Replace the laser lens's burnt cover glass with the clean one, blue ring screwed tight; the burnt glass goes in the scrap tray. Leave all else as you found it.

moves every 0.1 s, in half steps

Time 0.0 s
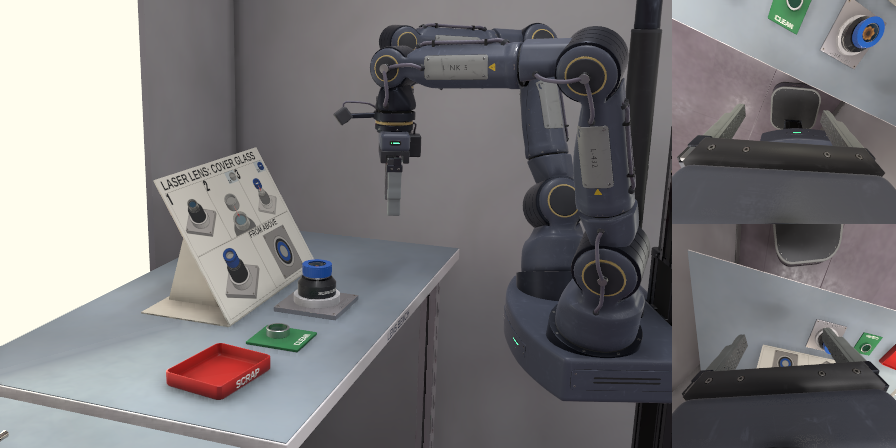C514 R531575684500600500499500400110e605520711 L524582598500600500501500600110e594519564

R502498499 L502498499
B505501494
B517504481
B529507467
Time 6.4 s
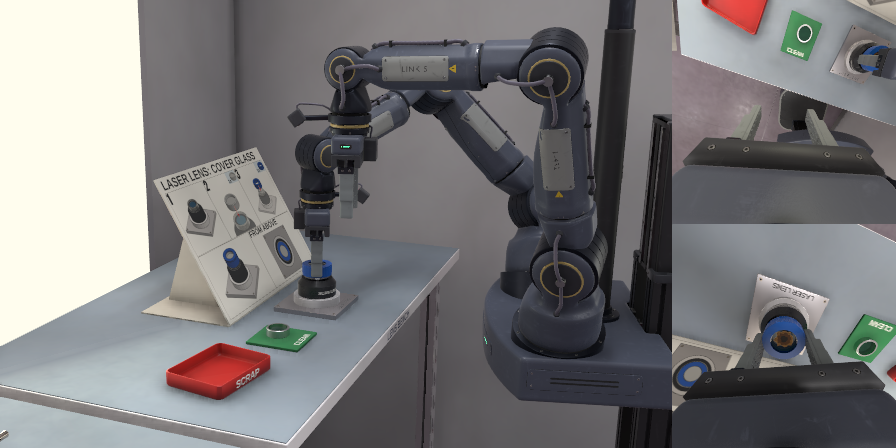C514 R491625645499600500515500401056e550539690 L506581586500600500511500599064e580519560

R507498502502378499500
R508498504502374499500
R508498504502374499500
R506498504502374499500e482524528
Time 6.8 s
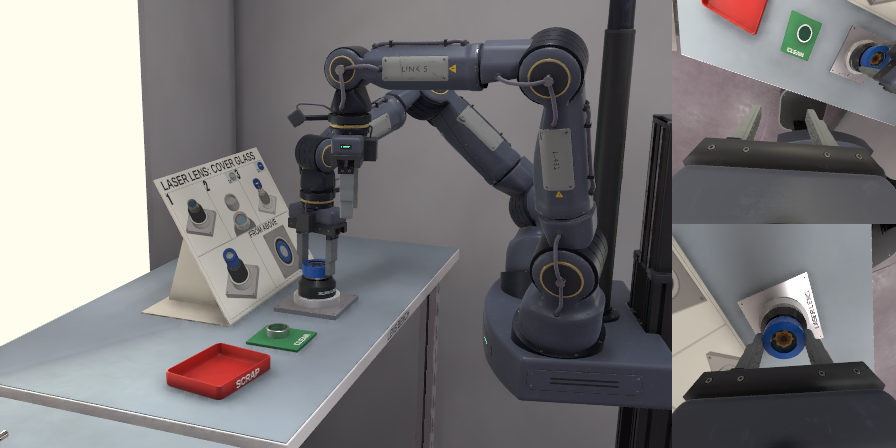C514 R491625644500600499586500449056e547542694 L506581586500600500511500599064e580519560

R506498504502376499500
R506498504503378501500
R504498505503378501500
R504498505501376502500
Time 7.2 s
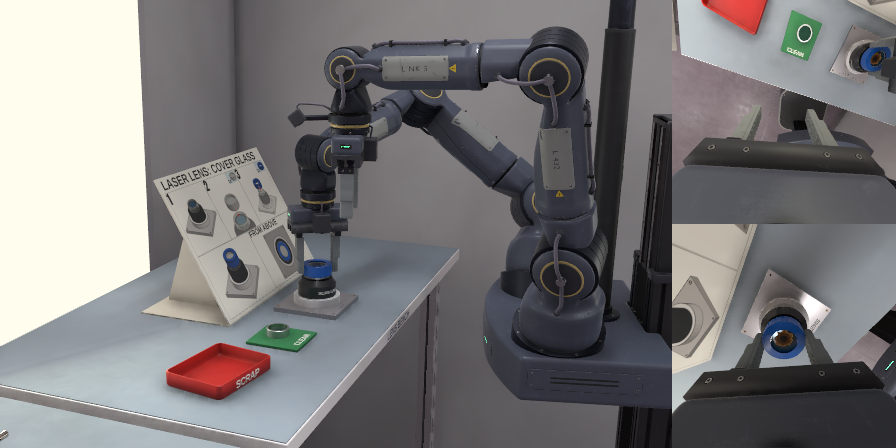C514 R491625644500600500593500536056e544547699 L506581586500600500511500599064e580519560

R504498505500378500500e487526522
R504498505501376502500
R503498503501374502500
R501498504500376500500
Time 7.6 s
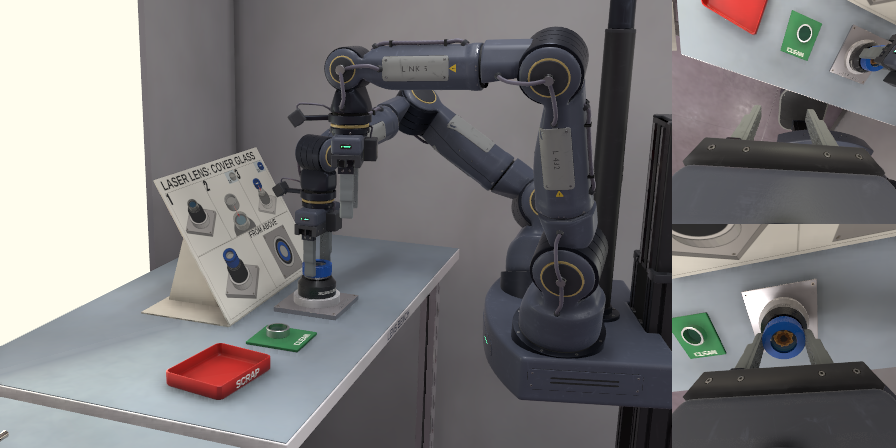C514 R491625644500600500531500595056e542552703 L506581586500600500511500599064e579519560

R503498503500378500500e484536521
R501498504500380500500
R503498501500396500500e486532516
R503498501500422500500
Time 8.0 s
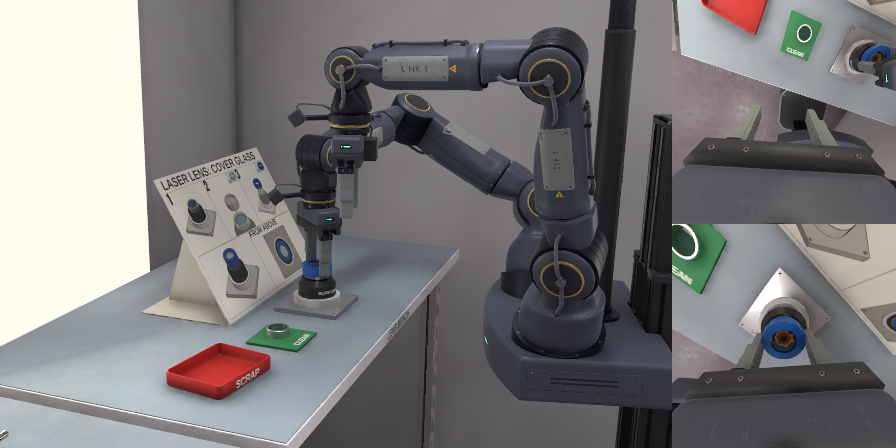C514 R491625645500600500451500587056e539558707 L506581586500600500511500599064e579519560

R503498501500454500500
hold
hold
hold
R503498501500500500512
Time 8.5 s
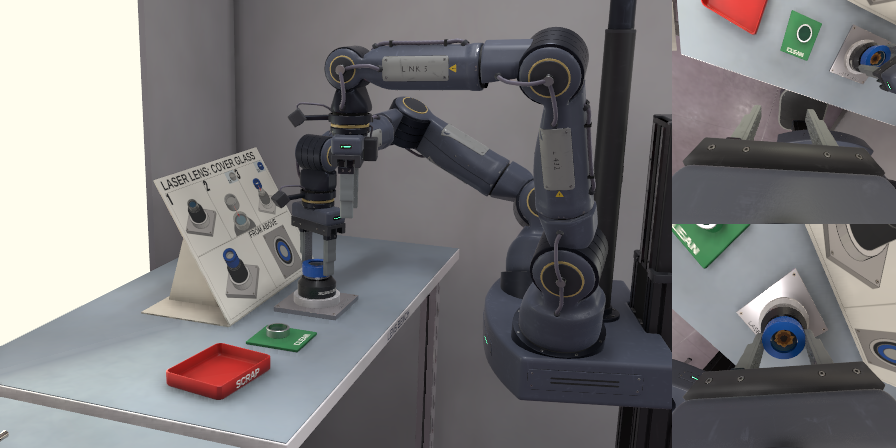C514 R491625645500600500434500575056e538559707 L506581586500600500511500599064e579519560

hold
hold
hold
R502500499500518500500
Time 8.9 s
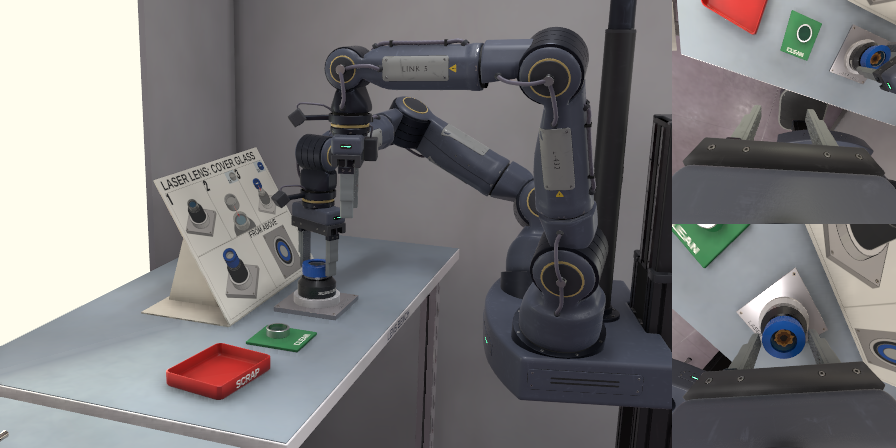C514 R491625645500600500434500575068e538559707 L506581587500600500511500599064e579519560

R502500499500552500500
R502498499500584500500
R503498501500606500500e507482491
R503498501500618500500
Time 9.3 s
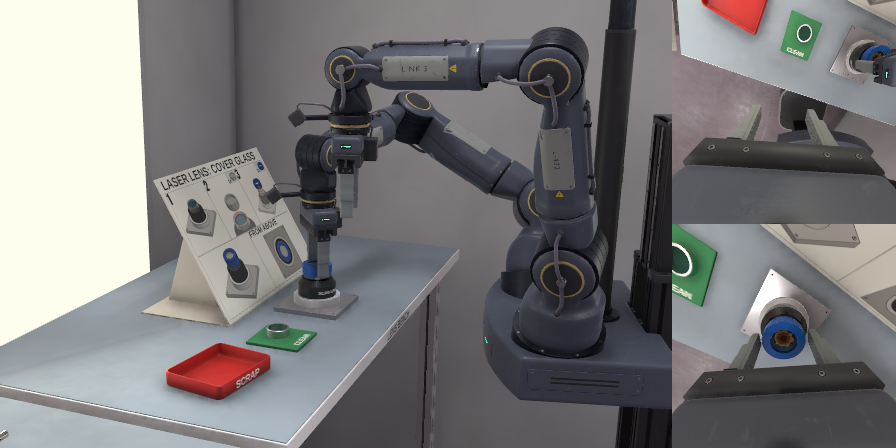C514 R491625645500600500482500598068e540556706 L506581586500600500511500599064e579519560

R501498502501624502500
R500498500501624502500
R502500499500622500500e508482487
R503500501498626501500
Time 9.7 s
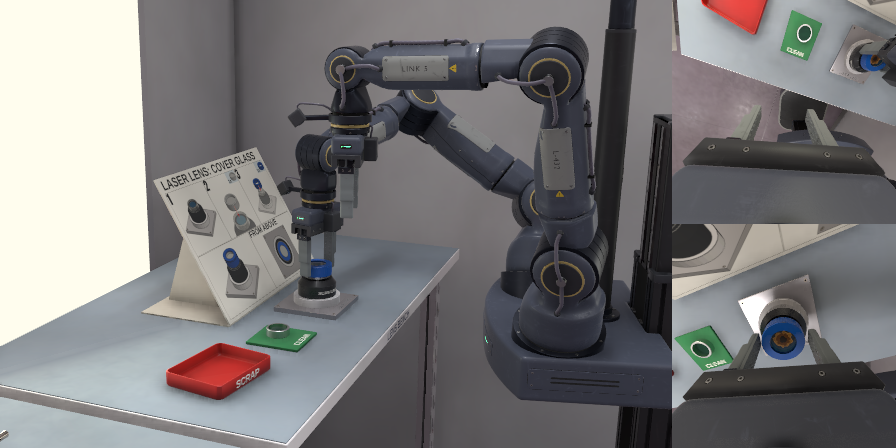C514 R491625645500600500565500576068e542551702 L506581586500600500511500599064e579519560

R503498501500622500500
R503498501500624500500
R502498499500622500500
R500498500500624500500e510482481
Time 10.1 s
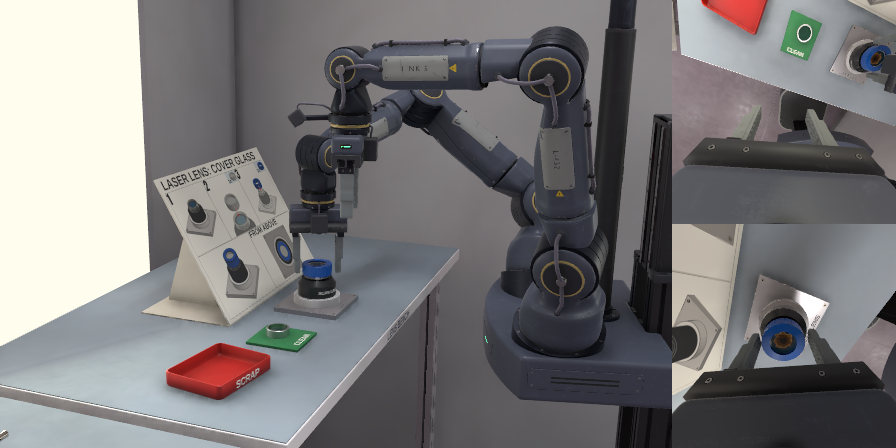C514 R491625645500600500600500509068e545546698 L506581586500600500511500599064e579519560

R500498500500624500500
R503500501498624501500
R503498501498622501500
R503498501500622500500
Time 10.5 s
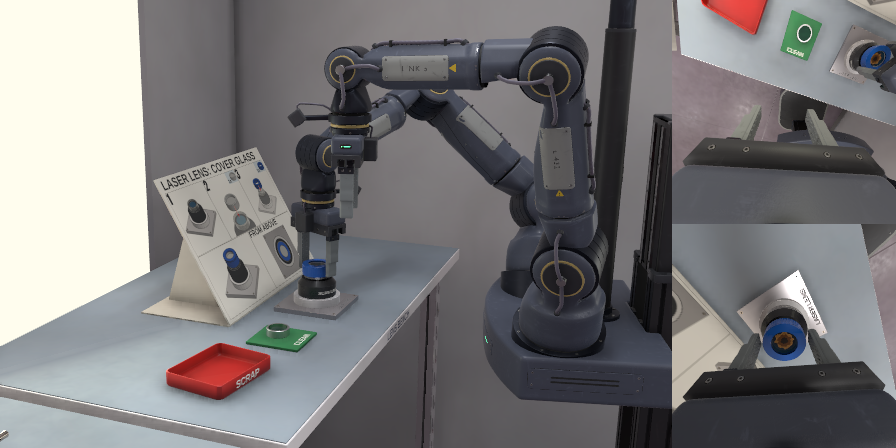C514 R491625645500600500560500420068e547541694 L506581586500600500511500599064e579519560

R502498499500622500500e508488476
R502498499500624500500
R503498501500624500500
R501498502500624500500
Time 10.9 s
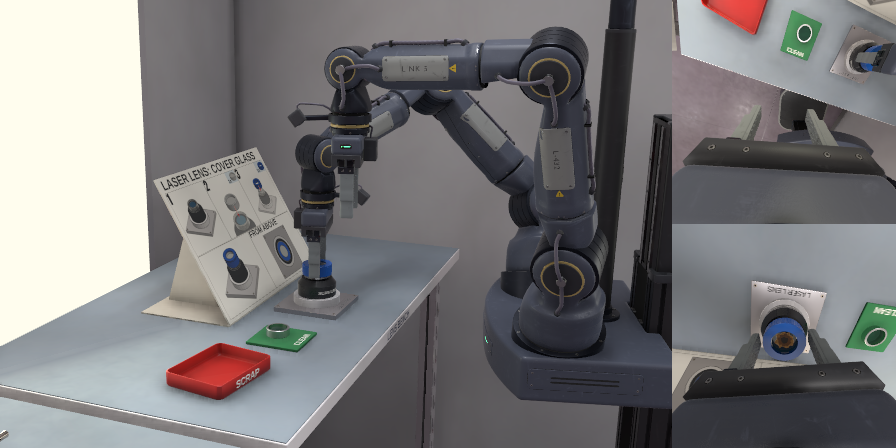C514 R491625645500600500488500401068e550538689 L506581586500600500511500599064e579519560

R501500502500624500500
R503500501500622500500
R502498499498624501500
R502498499498622501500e510490475
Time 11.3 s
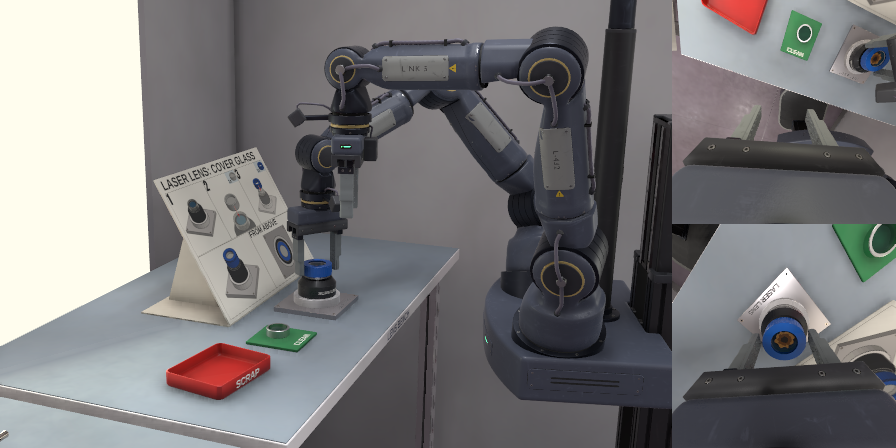C514 R491625645500600500410500457068e553535682 L506581586500600500511500599064e579519560

R503498501500624500500
R503500501500626500500
R502500499500622500500
R501500502500616500500
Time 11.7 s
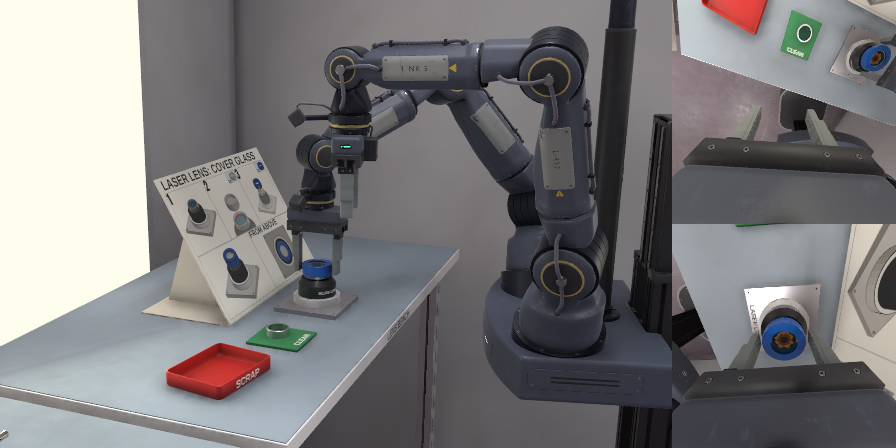C514 R491626645500600500405500532068e555533676 L506581586500600500511500599064e579519560

R501498502500602500500
R503498501500570500500
R503498501501534502500
hold
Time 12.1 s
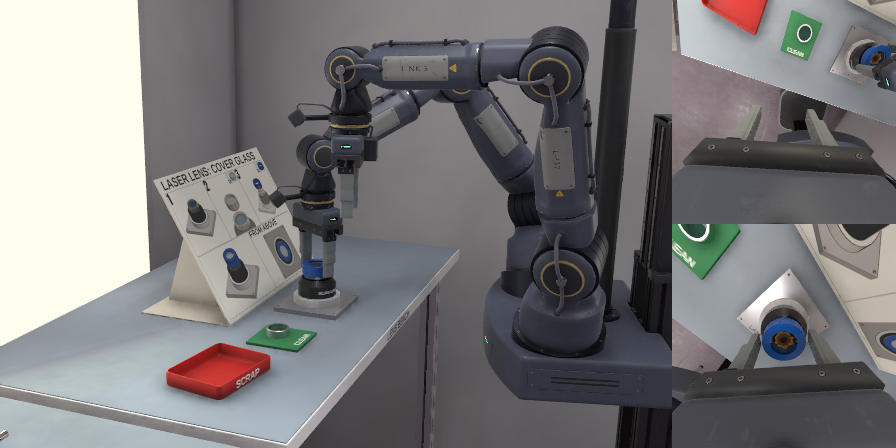C514 R491626645500600500443500582068e557533671 L506581586500600500511500599064e579519560

R503498501500500500500
hold
hold
R502498499500500500460
R502498499500500500460
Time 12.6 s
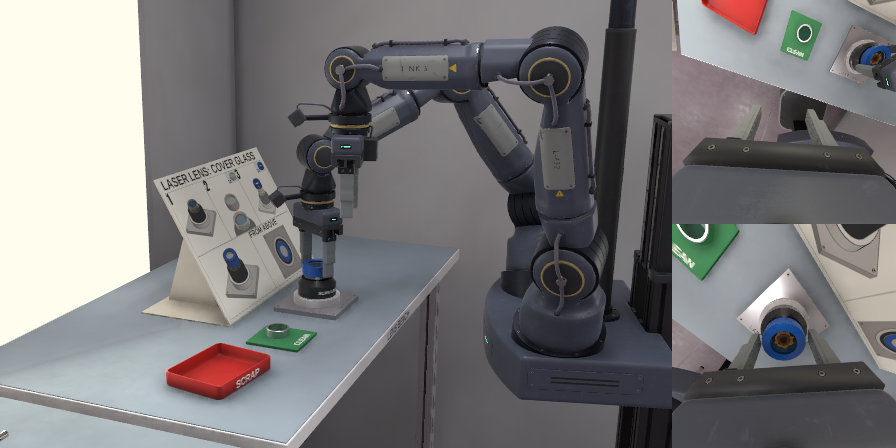C514 R491626645500600500444500583068e557533671 L506581586500600500511500599064e579519560

R503498501500500500460
hold
hold
R501500502500500500460
